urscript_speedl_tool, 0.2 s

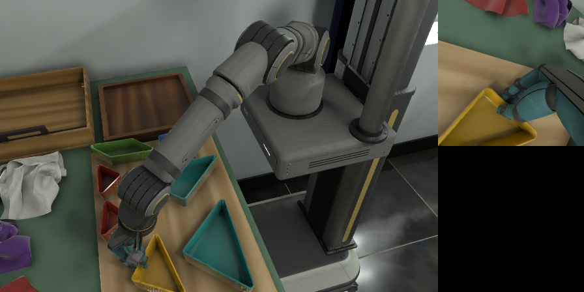R -156 668 380, 32 94 -11, -90 34 29, 3, tips 13 31 105, 20 47 106, 5 47 106. Base. Camera 1486, 0 69 73, 100 0 0

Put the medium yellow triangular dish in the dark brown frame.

speedl(in_tool([-0.001, -0.002, -0.006, 0.00, 0.00, 0.00]), a=5)
rq_move(255)
set_thumb([0.000, 0.002, 0.001])
set_index([0.002, 0.010, -0.002])
set_middle([0.000, -0.007, 0.000])
set_base([0.000, 0.000, 0.00])
